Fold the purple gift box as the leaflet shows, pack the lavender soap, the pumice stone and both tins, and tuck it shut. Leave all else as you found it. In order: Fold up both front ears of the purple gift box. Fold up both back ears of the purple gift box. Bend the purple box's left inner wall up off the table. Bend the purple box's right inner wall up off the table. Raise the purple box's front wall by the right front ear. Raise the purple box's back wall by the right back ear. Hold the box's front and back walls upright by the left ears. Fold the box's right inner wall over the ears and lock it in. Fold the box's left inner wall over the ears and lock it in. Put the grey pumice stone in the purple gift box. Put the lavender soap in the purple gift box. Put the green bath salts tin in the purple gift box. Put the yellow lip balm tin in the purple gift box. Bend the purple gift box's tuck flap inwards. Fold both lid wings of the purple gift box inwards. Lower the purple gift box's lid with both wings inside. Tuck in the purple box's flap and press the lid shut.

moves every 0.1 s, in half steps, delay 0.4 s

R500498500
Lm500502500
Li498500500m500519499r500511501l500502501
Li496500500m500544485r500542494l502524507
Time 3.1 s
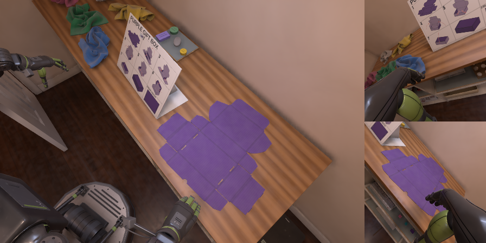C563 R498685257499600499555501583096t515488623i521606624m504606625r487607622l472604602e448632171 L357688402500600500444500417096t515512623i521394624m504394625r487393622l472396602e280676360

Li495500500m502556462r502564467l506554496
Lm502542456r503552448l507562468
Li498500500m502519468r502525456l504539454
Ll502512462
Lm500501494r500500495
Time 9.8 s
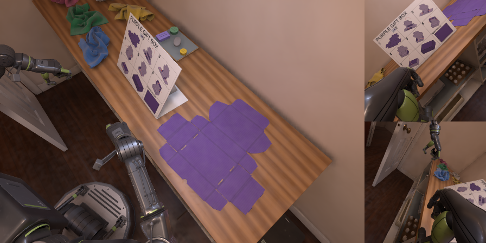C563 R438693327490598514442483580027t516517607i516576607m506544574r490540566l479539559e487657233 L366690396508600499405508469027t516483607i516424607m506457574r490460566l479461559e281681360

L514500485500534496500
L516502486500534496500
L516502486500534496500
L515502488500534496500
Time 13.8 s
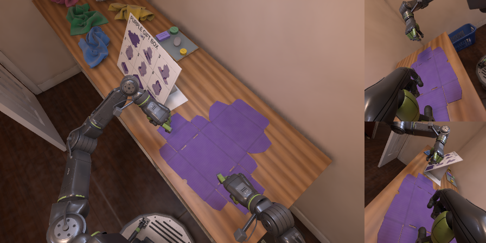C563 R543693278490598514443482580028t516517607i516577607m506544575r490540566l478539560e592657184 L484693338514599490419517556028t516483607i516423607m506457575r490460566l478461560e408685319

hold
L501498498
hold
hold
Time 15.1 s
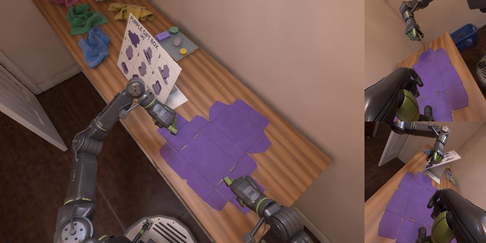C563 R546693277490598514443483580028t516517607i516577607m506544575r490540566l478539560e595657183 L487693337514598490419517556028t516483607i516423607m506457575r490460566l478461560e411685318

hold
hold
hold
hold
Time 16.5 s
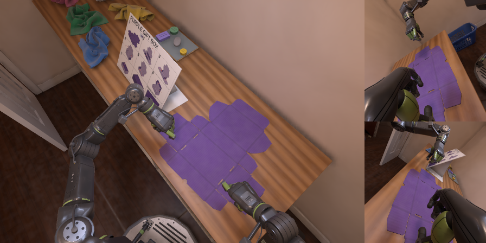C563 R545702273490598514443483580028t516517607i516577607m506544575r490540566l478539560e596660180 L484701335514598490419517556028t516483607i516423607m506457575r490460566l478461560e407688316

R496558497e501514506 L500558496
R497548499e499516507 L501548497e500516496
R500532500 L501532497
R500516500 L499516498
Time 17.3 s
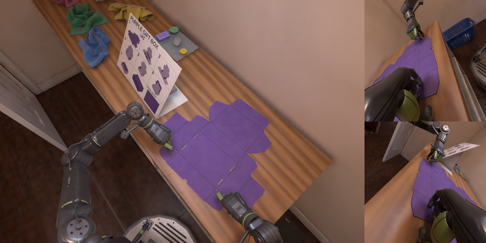C563 R543725268490598515443482580026t515519606i516577607m506544575r490540566l478539560e596669177 L481724331515599491419517555027t515482606i516423607m506457575r490460566l478461560e398698309

R477502521 L524504478
R474502523501500502500t502498500 L526502477t502502500
R480500518 L519500481
R487492509 L512492484t501501500
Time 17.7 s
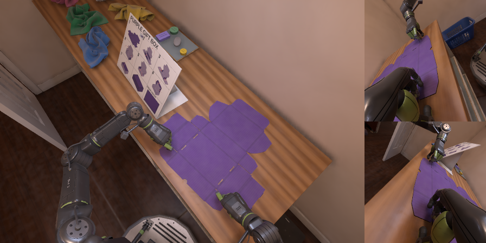C563 R543725268491599514443483580027t515518606i516577607m506544575r490540566l478539560e596669177 L481724331514599492418516555027t515482606i516423607m506457575r490460566l478461560e398698309

R492482506 L508482489
R490470507 L510472488t501498499
R489462508t501503499 L513464486t501496498
R483458511t501504498 L517460482
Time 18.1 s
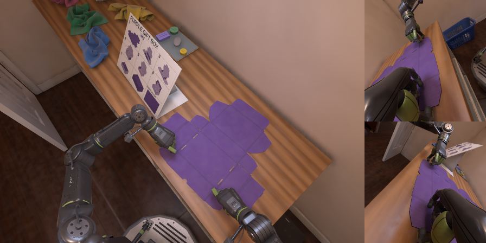C563 R539724272491599513443484580030t516515607i516577607m506544575r490540566l478539560e596668183 L485723327514599491418516555031t516486607i516423607m506457575r490460566l478461560e400699310

R477458517t501505498 L521458475t501494497
R472460524t501506497 L529462469t500493497
R466466530t501507497 L533470464
R462478534e492482552 L538484461t500495498
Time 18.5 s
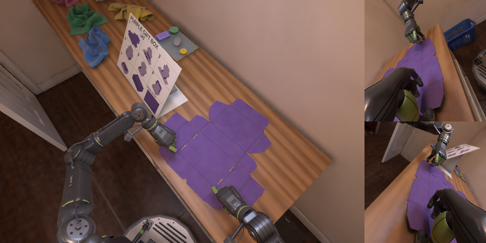C563 R538718274491599514442483580032t516513608i516577607m506544575r490540566l478539560e596666184 L486716326514599491418517555032t517487608i516423607m506457575r490460566l478461560e401697311

R459490538e491486555 L543494461
R460502540501502502500t502500500e487492557 L543504461
R464512539502506504500t502498501 L542514464497496499500t500502501
R471528534505514504500t502496501 L537528471495486496500t499504501
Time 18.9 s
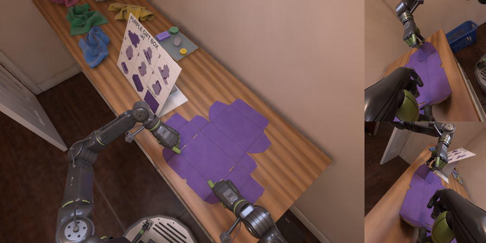C563 R532709279491599514442483580025t515520605i516577607m506544575r490540566l478539560e595662192 L492708320514599492419517556025t516480605i516423607m506457575r490460566l478461560e406695313

R479542529507522505500t501494502 L532538476493478490500t499505501
R486542521511528508500t501495501 L523540483493474488500t499504501
R493542513513528507500t500496501 L513542491495474487500e464524479
R497538506511520503500 L507540496497478490500t500503501
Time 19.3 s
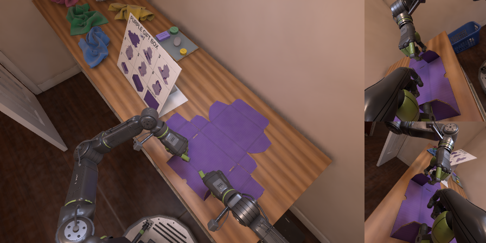C563 R525709286490598515445482582022t517523605i516577607m506544575r490540566l478539560e593660201 L499709313515598491417517553024t517479605i516423607m506457575r490460566l478461560e410696314

R501532502505512502500t499498500 L504534495500484496500
R511520487503502501500 L509520479499488498500
R522508470502494499500 L513508461500488500500t500501500
R528506460500488500500e513478452 L519508447500488500500
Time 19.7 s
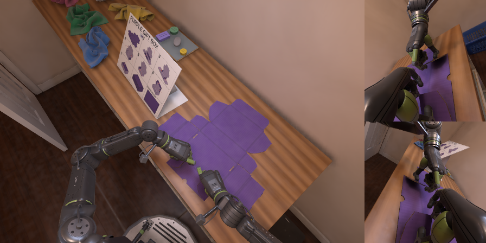C563 R522720291490596525463473589028t517516607i516577607m506544575r490540566l478539560e592672205 L504719311525596490410527535028t516483607i516423607m506457575r490460566l478461560e403703309

R529506457500486500500t500498500 L521510446500488500500
R528506460500486500500t500498500 L519510447498488501500t504501500
R528506460500488500500 L519510447498488501500
R527506461500488500500 L519510447497488499500t505501500
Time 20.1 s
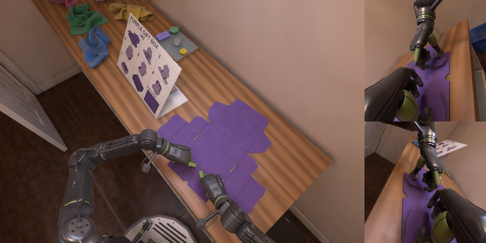C563 R525722286489596525461472588027t516518606i516577607m506544575r490540566l478539560e594672199 L507721305527596494407527526029t513483607i516423607m506457575r490460566l478461560e402704308

R526506463500488500500t500497500 L518510449497488499500
R517506477500492500500 L513510466t505501500
Lt506501500
Rt501497500
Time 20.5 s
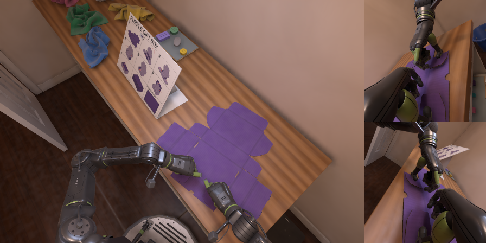C563 R530722279487596525454472584027t516518606i516577607m506544575r490540566l478539560e595668190 L510721296527596496406527519028t514483606i516423607m506457575r490460566l478461560e404706307

hold
R502500499500498500500t502497500 L502504495
R504474495497494499500 L499478494499506503500t506501500
R508442494495488498500t502497500 L494444497501512506500
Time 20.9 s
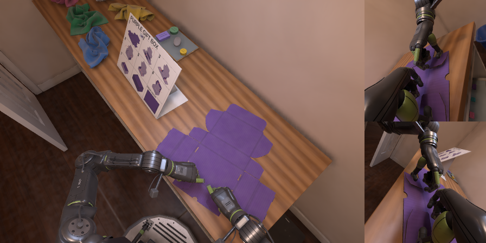C563 R533722275486596524450473582027t515518606i516577607m506544575r490540566l478539560e596665184 L512721291527596497405527514028t515482606i516423607m506457575r490460566l478461560e407708307

R509416488493478495500e497464490 L486416503502520508500t501501500
R515412485491472491500t500501499e498480492 L481414510503528510500t497500500
R538430495492474493500e500494496 L482432539503526510500t496500500
R566452512495480496500t499502499 L487454568504518507500
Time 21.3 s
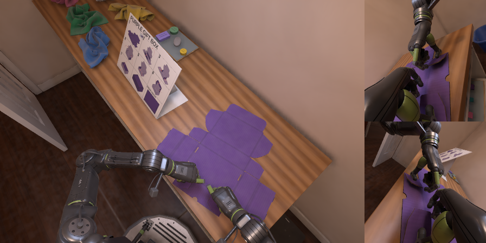C563 R534717274486597521446475580029t517515607i516577607m506544575r490540566l478539560e596661184 L512716291524597496405525519028t521483607i516423607m506457575r490460566l478461560e409705309

R583476528499488498500t499501500 L491476589502510504500t498500500
R591490535502494499500 L494490599502504499500
R592496537e500506516 L496496602502502499500
R592498537503498496500 L498498601504502498500
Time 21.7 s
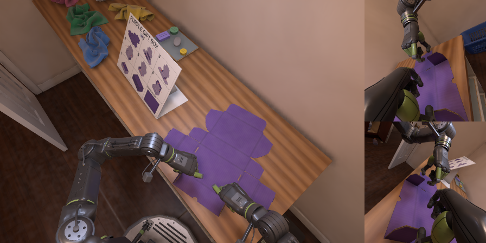C563 R543702274488598513431482571028t517517607i516577607m506544575r490540566l478539560e596659183 L508701299517598494408518536028t517483607i516423607m506457575r490460566l478461560e413695315

R592502539504498495500 L501504599505502497500
R587512544506498494500 L506512599509502495500
R582524551511500492500 L514522594512502493500
R572534554515500490500e494522544 L521534586514500492500
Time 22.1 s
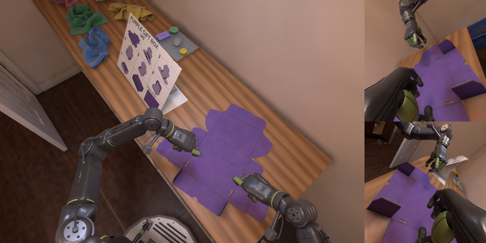C563 R560701281488598514429482569028t516517607i516577607m506544575r490540566l478539560e596661185 L507700318517598494409518538028t516483607i516423607m506457575r490460566l478461560e415693316

R557548551515500490500e494526540 L523548572516500491500
R542558544513500491500e491530534 L521560557514500492500
R521566527508502494500e493532522 L514570531509498495500
R507568512 L507568510505498497500
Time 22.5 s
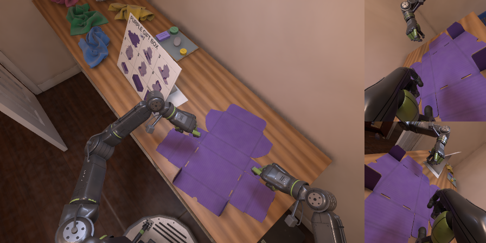C563 R579705292492598520428481566028t516517607i516577607m506544575r490540566l478539560e595664193 L510704340521598500411519541028t516483607i516423607m506457575r490460566l478461560e420692317

R498556501 L502556499
R497536499502500499500 L501536497
R499516498 L498518496
hold
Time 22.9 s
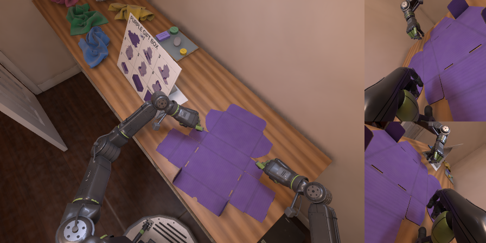C563 R587721300497596527427480565028t516517607i516577607m506544575r490540566l478539560e593672201 L514719350525596508411520542028t516483607i516423607m506457575r490460566l478461560e425697315

hold
Rt501499500
R496506502 L504510498
R485504510 L513506495497502499500t502501500
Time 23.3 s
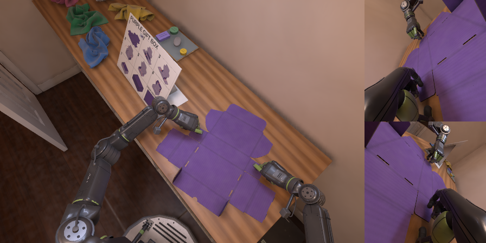C563 R587725300498596528427480565027t516518606i516577607m506544575r490540566l478539560e593675201 L514723350526596509411520542027t515482606i516423607m506457575r490460566l478461560e425699314

R474502519500502500500t501499500 L527504490499504498500
R469502519 L529502487
R474500514 L522500486t501501500
R483490507t501499500 L512492489
R487480505 L509482491
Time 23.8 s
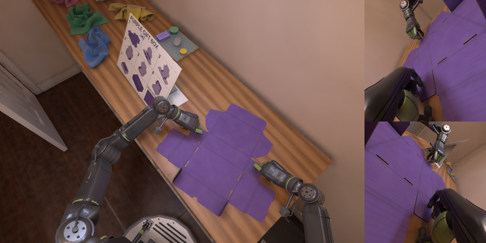C563 R585725302498596527427480565027t516518606i516577607m506544575r490540566l478539560e592675203 L516723350525596509412520543028t516483606i516423607m506457575r490460566l478461560e428698315

R487470505501500502500e500482504 L510470490
R482462505t500502499 L513462486t500497499
R478458510 L517458482
R471458513t500504498 L524458478t500495498
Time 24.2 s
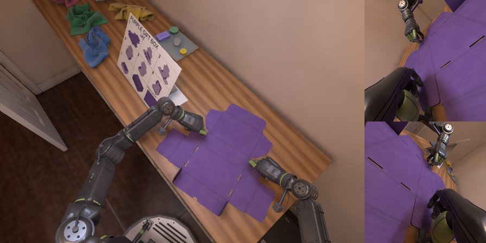C563 R582724304499596527427481566029t516516607i516577607m506544575r490540566l478539560e592674204 L519723348525596509412519543030t516485607i516423607m506457575r490460566l478461560e429698315

R465462519t500505498 L531460474
R459468524t501505498 L539468470t501494498
R453480527t501504498 L546480466
R451490531499500503500 L548490467
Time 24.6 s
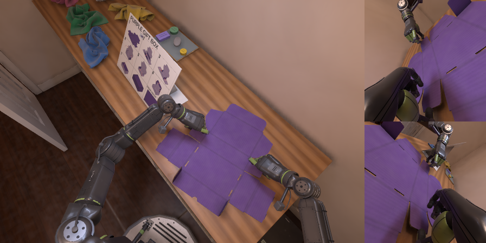C563 R581718305499596527427480566031t516514608i516577607m506544575r490540566l478539560e592670204 L521716348526596509412519543031t516486608i516423607m506457575r490460566l478461560e430696316

R451502531t502500500 L548502467
R455512531501504502500e490494524 L547514468496496497500t502501500e522506495
R462528527506512506500t503497501 L541530476494488494500t501503501
R469542523507520510500t502495502 L532542483494480489500
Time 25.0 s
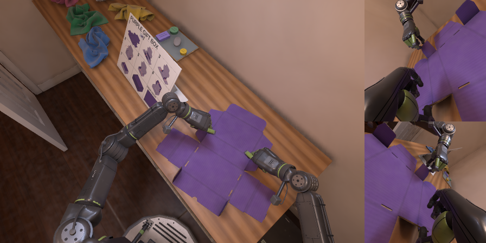C563 R574709309499596528427480566026t515519606i516577607m506544575r490540566l478539560e591666208 L527707343526596509412520544026t515481606i516423607m506457575r490460566l478461560e435692316

R480544518512526514500t501495501 L525542487495476482500t500504501
R486538512516526512500t500497501 L515540490494474480500
R493538504511520508500 L504538495495480487500
R496534502506512503500t500498500 L502532499498488492500t500502500
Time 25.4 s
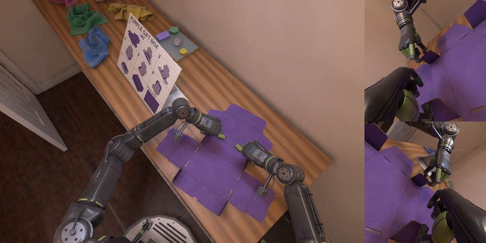C563 R565710316498596529430478568024t516521605i516577607m506544575r490540566l478539560e589665213 L537709337527596508411522540024t517479605i516423607m506457575r490460566l478461560e440693315

R500522500504506503500 L500520500500494496500
Rt499499500 L500508500t499502500
hold
L500508500
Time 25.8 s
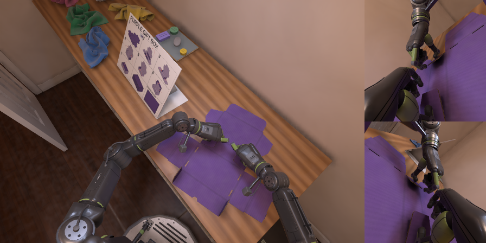C563 R562720319496593537445467577028t517517607i516577607m506544575r490540566l478539560e590670211 L541718335536593509408533523028t517482606i516423607m506457575r490460566l478461560e436703312

L500502500
L496476502501506506500
R499502498499498498500 L492444502503512510500
R500476496496494497500t499499500e500480504 L486418503504520512500t500501500
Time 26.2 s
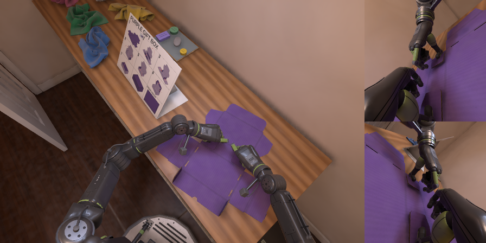C563 R562721320496592539448465578028t516517607i516577607m506544575r490540566l478539560e590671210 L541720335538592510409535520028t516483606i516423607m506457575r490460566l478461560e435705311

R501444493493488495500 L476416506506524515500t500499500
R493424488489482492500 L451428510503522514500
R485424481485476490500t500501500 L427448512499518512500
R476434477481474490500 L409474517494510510500e451478510
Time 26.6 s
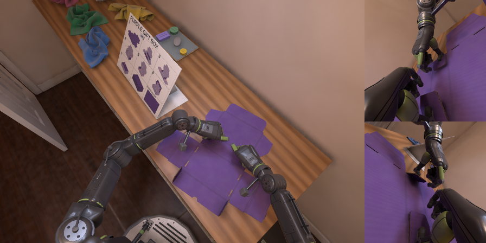C563 R562720319496593537446467578029t516516607i516577607m506544575r490540566l478539560e590669211 L540710336532594509408529529029t516484607i516423607m506457575r490460566l478461560e438697314

R464446471479474491500 L402488521492504506500
R449462459477476492500 L400494522491502505500
R433482447477478494500 L401498519492502506500
R429498443475480495500e490472507 L402498516492502506500
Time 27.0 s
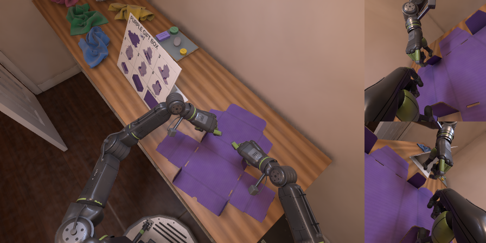C563 R560706315497597526433479571028t516517607i516577607m506544575r490540566l478539560e589661213 L525700339524597505411520540028t516483607i516423607m506457575r490460566l478461560e434689318

R431516444476484497500e491480509 L403504514492502506500
R450548461483490498500e495506512 L409520504492502506500
R473578478491494500500e499528512 L418538492492502506500
R491594491 L439558483493502504500
